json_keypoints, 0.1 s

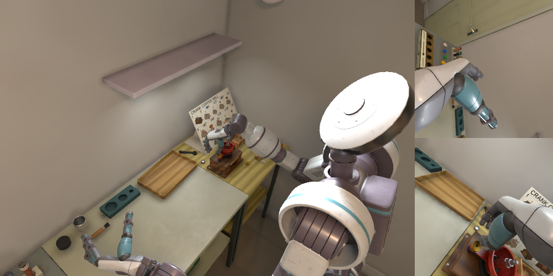R 709 -238 940, 0 1 -100, 98 18 1, 27, tips 17 37 152, 34 85 155, 9 84 154. L 541 543 1251, 88 -47 11, -47 -80 36, 119, tips 21 14 152, 30 -130 154, 6 -130 154. Base. Camera 37 754 2001, 46 -63 -63, -79 -62 4
{"right": {"points": [708.1, -238.5, 1060.0, 685.4, -241.8, 939.9, 731.8, -233.5, 940.1], "thumb": [17.2, 37.0, 152.0], "index": [33.9, 84.7, 154.8], "middle": [9.2, 84.4, 154.0]}, "left": {"points": [435.9, 599.3, 1237.8, 508.2, 487.2, 1275.6, 574.0, 599.0, 1225.9], "thumb": [21.4, 13.5, 151.9], "index": [29.9, -129.6, 153.6], "middle": [5.8, -130.1, 154.5]}, "base": [0.0, 0.0, 0.000]}

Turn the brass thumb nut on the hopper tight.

{"right": {"points": [704.0, -245.4, 1059.0, 673.7, -250.4, 938.9, 735.0, -239.2, 939.1], "thumb": [16.2, 21.0, 154.0], "index": [33.9, 85.1, 154.8]}, "left": {"points": [434.7, 599.0, 1238.6, 506.9, 486.8, 1276.4, 572.9, 598.7, 1226.8]}, "base": [-0.1, 0.0, 0.000]}
